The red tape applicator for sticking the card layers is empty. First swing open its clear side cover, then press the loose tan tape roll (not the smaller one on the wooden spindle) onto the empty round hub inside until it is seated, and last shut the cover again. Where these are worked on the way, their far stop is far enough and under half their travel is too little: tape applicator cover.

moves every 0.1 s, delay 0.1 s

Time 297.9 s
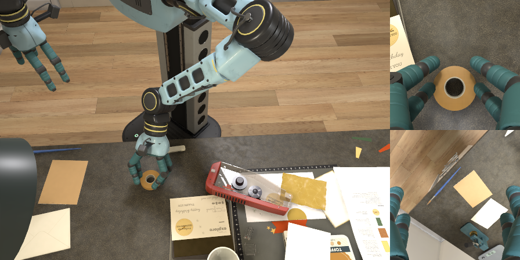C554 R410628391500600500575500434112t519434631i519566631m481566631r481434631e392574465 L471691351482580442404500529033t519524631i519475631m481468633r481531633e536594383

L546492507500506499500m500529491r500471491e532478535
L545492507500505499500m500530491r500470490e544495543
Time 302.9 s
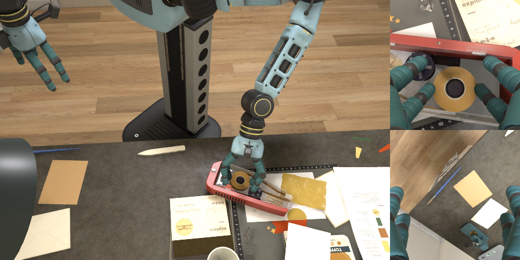C554 R410628390500600500575500434112t519434631i519566631m481566631r481434631e392575465 L532696351485580442403500525062t519539631i519461631m481468630r481532631e570601431

Lm500520494r500480494
Lm500519495r500481495
Lm500517495r500482495
Lt499500500m500516496r500483496
Lm500515497r500484496
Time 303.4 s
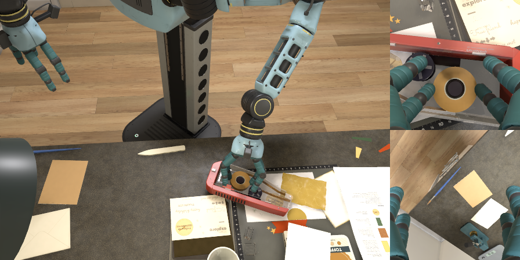C554 R410628390500600500575500434112t519434631i519566631m481566631r481434631e392575465 L532696351485580442403500525062t519539631i519461631m481468630r481532630e570601432

Lm500514497r500486497
Lm500512498r500487497
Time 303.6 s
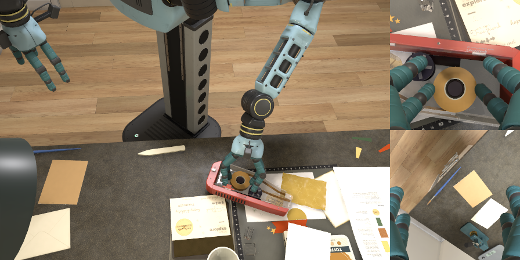C554 R410628390500600500575500434112t519434631i519566631m481566631r481434631e392575465 L532696351485580442403500525062t519539631i519461631m481467631r481533631e570601432

Lt501500500m500511498r500488498
Lm500510499r500489498
Lm500509499r500491499
Lm500507499r500492499
Lm500506499r500493499
Lm500505500r500494499
Lm500504500r500495500
Lm500503500r500496500
Lm500502500r500498500
Lm500501500r500499500
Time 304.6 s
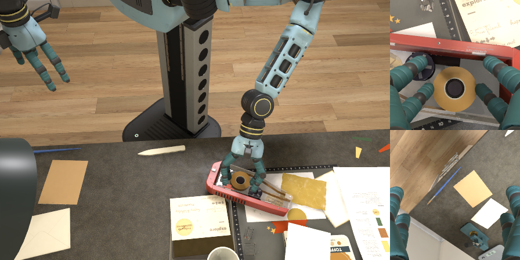C554 R410628391500600500575500434112t519434631i519566631m481566631r481434631e392575465 L532696351485580442403500525062t519539631i519461631m481467631r481533631e570601432

Lm500500501r500499500
Lm500499500r500501500
Lm500498500r500502500
Lm500498500r500503500
Lm500497500r500504500
L500499501m500496500r500504500
hold
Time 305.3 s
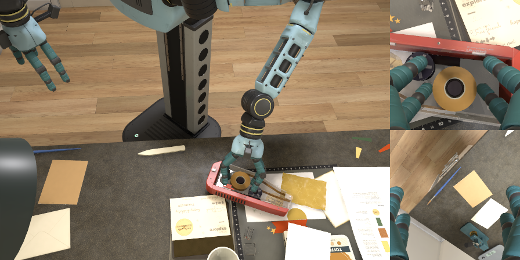C554 R410628391500600500575500434112t519434631i519566631m481566631r481434631e392575465 L532696351485580442403500525062t519539631i519461631m481464631r481536631e570601431

L500496501
L500491501
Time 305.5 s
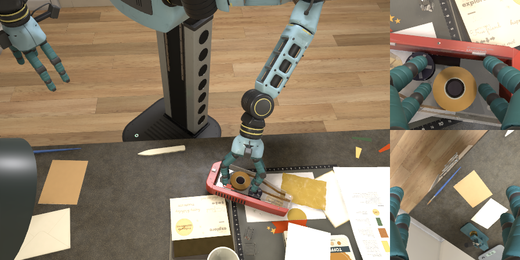C554 R410628391500600500575500434112t519434631i519566631m481566631r481434631e392575465 L532696351485580442403500525062t519539631i519461631m481462631r481538631e570601431

L499481501500501500500
L498470501500503500500
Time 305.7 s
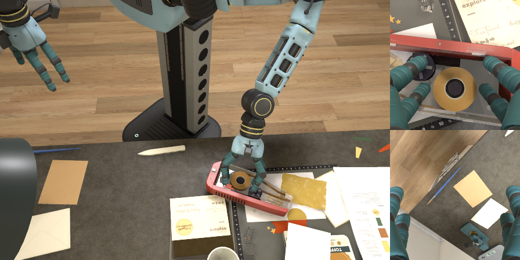C554 R410628390500600500575500434112t519434631i519566631m481566631r481434631e392575465 L532695351485580442403500525062t519539631i519461631m481461631r481539631e570600432

L494458496500505500500
L490451489500507499500
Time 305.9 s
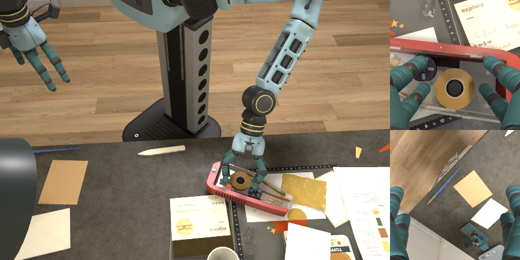C554 R410628390500600500575500434112t519434631i519566631m481566631r481434631e392575465 L532691351484580442403500526062t519539631i519461631m481461631r481539631e569596432

L485449480500506500500
L481452471
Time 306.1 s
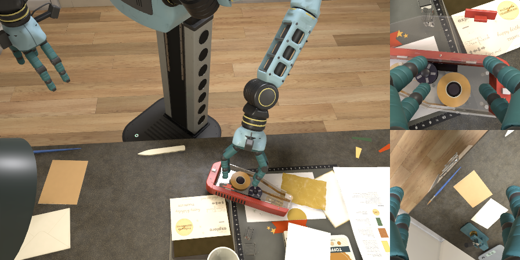C554 R410628391500600500575500434112t519434631i519566631m481566631r481434631e392575465 L531684350483580443404500529062t519539631i519461631m481461631r481539631e566587431

L479463462
L478476455499501500500
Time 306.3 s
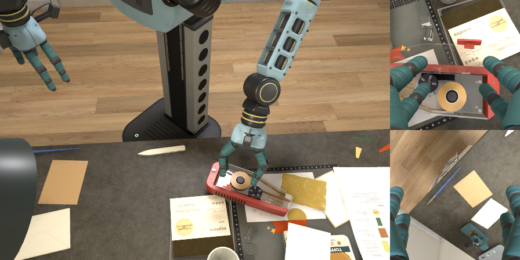C554 R410628391500600500575500434112t519434631i519566631m481566631r481434631e392575465 L528676346481580443405500532062t519539631i519461631m481461631r481539631e561577426

L481495457
L486512464
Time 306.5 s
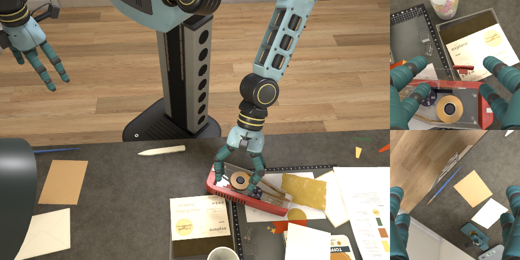C554 R410628391500600500575500434112t519434631i519566631m481566631r481434631e392575465 L524671339481580444405500532062t519539631i519461631m481461631r481539631e555572420

L492520476
L496520486
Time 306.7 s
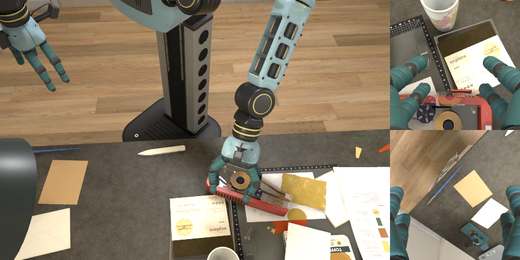C554 R410629390500600500575500434112t519434631i519566631m481566631r481434631e392574465 L521672332481580444406500533062t519539631i519461631m481461631r481539631e554574413

L499513497
L501506506
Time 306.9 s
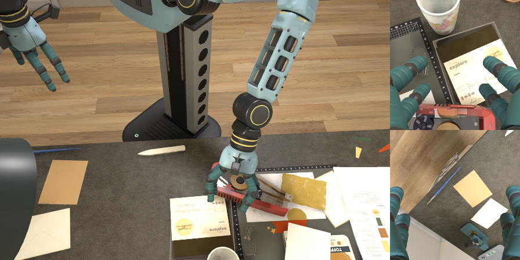C554 R410628390500600500575500434112t519434631i519566631m481566631r481434631e392574465 L520676329481580444406500533062t519539631i519461631m481461631r481539631e555579410

L505498518
L509493530
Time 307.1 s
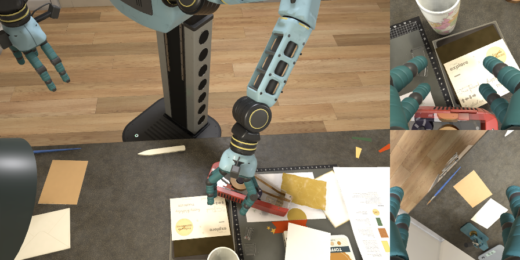C554 R410628390500600500575500434112t519434631i519566631m481566631r481434631e392574465 L520677329481580443405500533062t519539631i519461631m481461631r481539631e557581410

L513492538
L515495543
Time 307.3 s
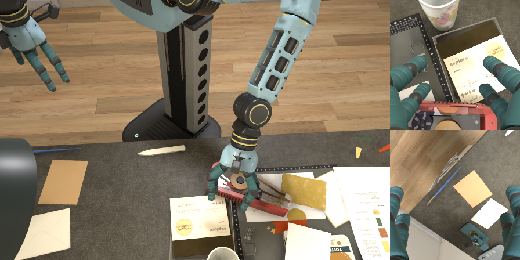C554 R410629390500600500575500434112t519434631i519566631m481566631r481434631e392574465 L522677332481580443405501533062t519539631i519461631m481461631r481539631e558580414

L515502544
L515509543
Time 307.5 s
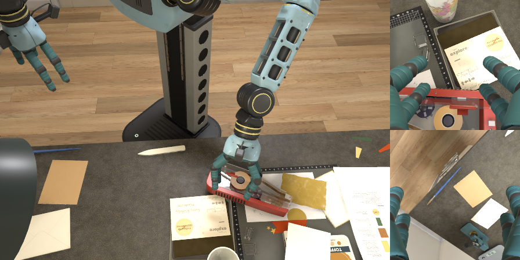C554 R410628391500600500575500434112t519434631i519566631m481566631r481434631e392574465 L524675339481580443405501533062t519539631i519461631m481461631r481539631e560578420

L513517539
L511523535
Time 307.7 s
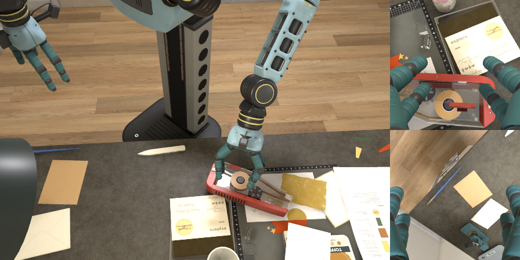C554 R410628391500600500575500434112t519434631i519566631m481566631r481434631e392575465 L527676346481580443405501533062t519539631i519461631m481461631r481539631e562579427

L509526529
L506526522
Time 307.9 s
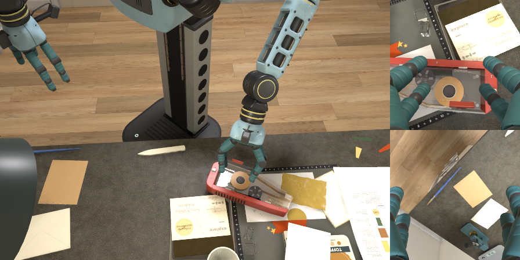C554 R410628391500600500575500434112t519434631i519566631m481566631r481434631e392575465 L529680352481580443405501533062t519539631i519461631m481461631r481539631e565582432

L504523515
L502520510
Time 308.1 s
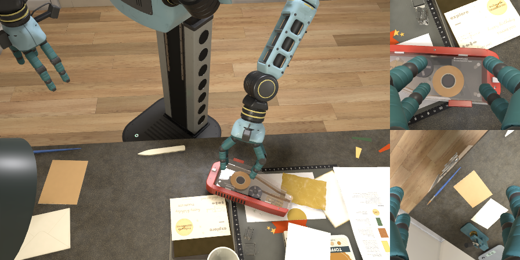C554 R410628391500600500575500434112t519434631i519566631m481566631r481434631e392575465 L530684356481580443405500533062t519539631i519461631m481461631r481539631e567587436

L501516507
L501513505
